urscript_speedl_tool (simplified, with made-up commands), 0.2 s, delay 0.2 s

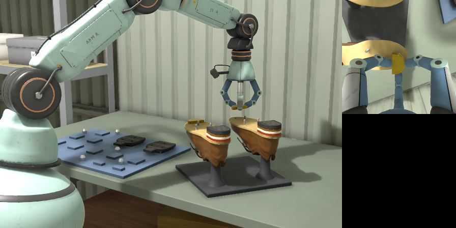R 209 337 1513, 0 100 0, 15 0 99, 29, tips 0 -24 132, 20 10 132, -19 10 132. Base. Camera 1295, 0 23 97, 100 1 0

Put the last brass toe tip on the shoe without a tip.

speedl(in_tool([0.001, 0.009, 0.057, 0.06, 0.07, -0.08]), a=5)
rq_move(229)
set_thumb([0.000, 0.000, 0.000])
set_index([0.000, 0.000, 0.000])
set_middle([0.000, 0.000, 0.000])
set_base([0.000, 0.000, 0.00])
